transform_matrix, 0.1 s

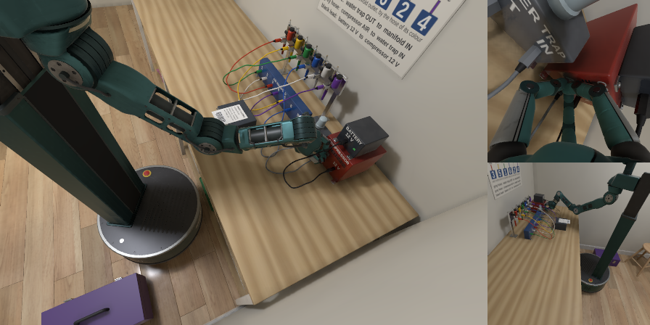R 740 63 816, 76 13 -64, 55 -65 52, 1, tips 0 -11 149, -3 -2 144, -9 5 150. Base. Camera 441 -419 1432, 3 55 -84, 99 9 9
matrix: 0.346 0.552 0.759 0.740 0.750 -0.649 0.130 0.063 0.564 0.524 -0.638 0.816; gripper: 0.001; thumb: 0.000 -0.011 0.149; index: -0.003 -0.002 0.144; middle: -0.009 0.005 0.150
base: 0.000 0.000 0.000

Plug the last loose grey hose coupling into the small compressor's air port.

matrix: 0.341 0.548 0.764 0.740 0.753 -0.645 0.127 0.063 0.563 0.532 -0.633 0.816; gripper: 0.000; thumb: 0.000 -0.007 0.146; index: 0.001 0.000 0.144; middle: 0.000 0.000 0.143
base: 0.000 0.000 0.001
